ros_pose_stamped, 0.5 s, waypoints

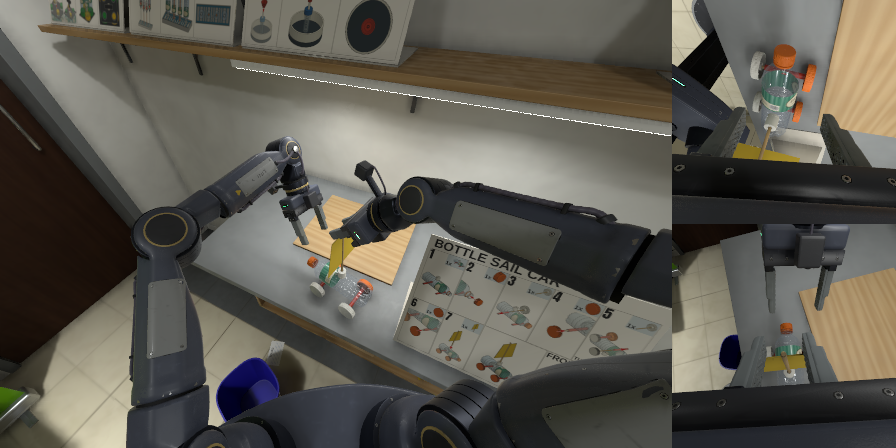R 428 -70 275, 49 50 -72, 71 -70 0, 36. L 519 -8 168, -43 -26 -87, 74 -65 -17, 76. Base. Camera 53 -11 679, 69 -9 -72, -12 -99 0
right_pose: {position: {x: 0.4277, y: -0.0701, z: 0.2751}, orientation: {x: -0.855, y: -0.357, z: -0.346, w: 0.146}}
right_gripper: {position: 0.0363}
left_pose: {position: {x: 0.5192, y: -0.0084, z: 0.1683}, orientation: {x: 0.872, y: 0.416, z: -0.258, w: 0.023}}
left_gripper: {position: 0.0761}
base: {forward: 0.0000, left: 0.0000, turn_left: 0.000}

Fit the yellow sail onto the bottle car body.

right_pose: {position: {x: 0.4192, y: -0.0779, z: 0.3309}, orientation: {x: -0.855, y: -0.357, z: -0.346, w: 0.146}}
base: {forward: 0.0001, left: 0.0000, turn_left: 0.000}
